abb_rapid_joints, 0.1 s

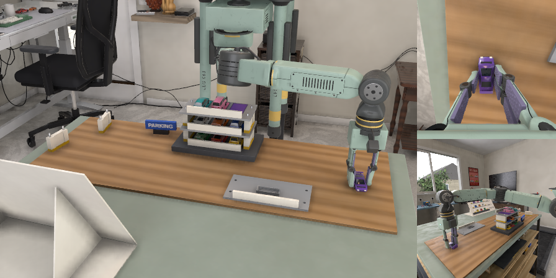R joints -9 103 -94 74 -76 90 74, 647 441 30, 0 0 -100, 15 -99 0, 32. Torso joints 618. Base. Camera 1725 356 646, -86 -26 -45, -28 96 -1
MoveAbsJ [-8.8,103.5,-94.0,74.4,-76.0,89.9,74.0], vmax, fine, tool0;
g_MoveTo 31.7;
Set_torso [618.4];
Set_base [0.0,0.0,0.0];

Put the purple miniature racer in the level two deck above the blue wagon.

g_MoveTo 21.7;
Set_base [-0.1,-0.1,0.0];
